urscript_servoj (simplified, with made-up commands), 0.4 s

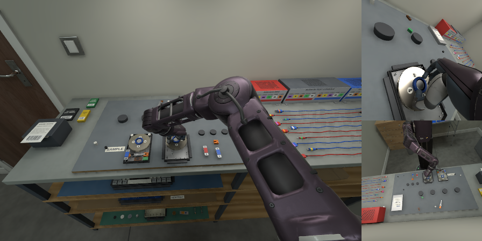R joints 100 -2 -129 76 82 -80 136, 550 -5 872, 0 1 -100, 56 -83 -1, 18, tips 13 19 91, 14 60 91, 6 38 55, -8 35 49, -18 35 44. Torso joints 643. Base. Camera 134 -5 1369, 73 -4 -68, -5 -100 0
servoj([1.7469, -0.0379, -2.2514, 1.3327, 1.4353, -1.3881, 2.3709])
rq_move(199)
set_thumb([0.013, 0.019, 0.091])
set_index([0.014, 0.060, 0.091])
set_middle([0.006, 0.038, 0.055])
set_ring([-0.008, 0.035, 0.049])
set_little([-0.018, 0.035, 0.044])
set_torso([0.643])
set_base([0.000, 0.000, 0.0000])

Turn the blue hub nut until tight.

servoj([1.7532, 0.2158, -2.2019, 1.6557, 0.9821, -1.0651, 1.9069])
rq_move(186)
set_thumb([0.013, 0.015, 0.091])
set_index([0.014, 0.063, 0.091])
set_middle([0.006, 0.038, 0.056])
set_little([-0.018, 0.035, 0.045])
